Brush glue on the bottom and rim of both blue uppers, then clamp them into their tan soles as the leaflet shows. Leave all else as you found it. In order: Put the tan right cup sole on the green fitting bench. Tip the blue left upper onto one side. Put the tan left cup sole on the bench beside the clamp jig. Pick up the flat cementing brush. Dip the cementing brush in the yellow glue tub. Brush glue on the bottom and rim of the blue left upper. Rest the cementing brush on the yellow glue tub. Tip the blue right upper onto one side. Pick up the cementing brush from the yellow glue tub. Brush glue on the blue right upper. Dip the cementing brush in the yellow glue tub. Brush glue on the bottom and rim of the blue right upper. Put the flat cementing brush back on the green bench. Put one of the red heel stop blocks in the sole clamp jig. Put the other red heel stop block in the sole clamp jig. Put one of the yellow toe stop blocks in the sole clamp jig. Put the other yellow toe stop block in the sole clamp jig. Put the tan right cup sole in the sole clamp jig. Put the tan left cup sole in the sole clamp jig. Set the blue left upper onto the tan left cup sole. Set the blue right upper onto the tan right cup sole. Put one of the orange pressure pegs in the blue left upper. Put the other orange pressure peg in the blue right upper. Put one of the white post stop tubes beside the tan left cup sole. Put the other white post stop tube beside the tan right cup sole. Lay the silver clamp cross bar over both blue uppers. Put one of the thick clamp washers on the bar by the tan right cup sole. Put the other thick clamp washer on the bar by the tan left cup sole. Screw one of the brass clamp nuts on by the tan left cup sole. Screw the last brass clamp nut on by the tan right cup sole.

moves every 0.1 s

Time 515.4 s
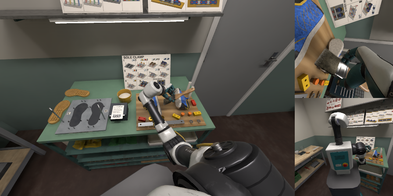C546 R541632380572569490513502599045t515516624i524576625m507576626r490543556l478541551e530629295 E470545

R523503506491491507500
R531504508486487509500
R532503508482484510500
R530500508480482511500
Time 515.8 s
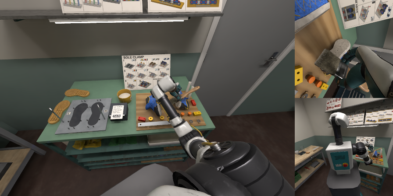C546 R553634384565575487492524597045t515516624i524576625m507576626r490543556l478541551e548625300 E470545

R526497508478482511500
R525495508476482510500
R528493510477482511500
R533491511479481514500
